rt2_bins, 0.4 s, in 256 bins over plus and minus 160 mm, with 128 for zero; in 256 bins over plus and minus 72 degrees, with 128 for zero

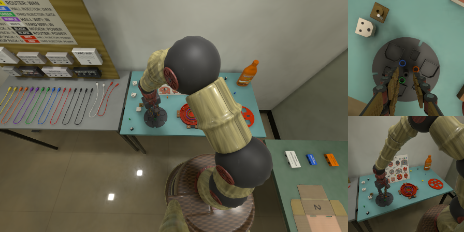R 476 276 53, 0 0 -100, 40 -92 0, 28. Base. Camera 39 190 856, 45 -4 -89, -8 -100 0

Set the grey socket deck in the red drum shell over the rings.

0 128 128 124 128 127 130 201 128 128 128
